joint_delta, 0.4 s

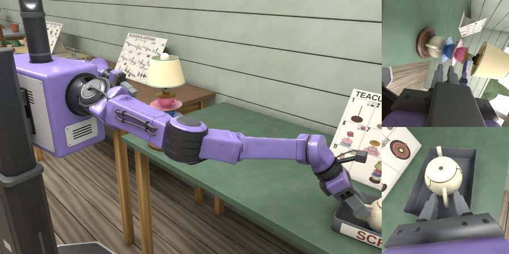R joints 130 99 41 62 -112 -52 -114, 372 -884 66, 26 -66 -70, -93 -36 0, 40. L joints 79 64 94 123 121 38 -153, 434 29 185, 8 -91 -40, 4 -39 92, 14. Torso joints 616. Base. Camera -458 -942 594, 74 55 -40, 60 -80 0

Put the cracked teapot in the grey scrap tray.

R533554682587496294472500 B500500500
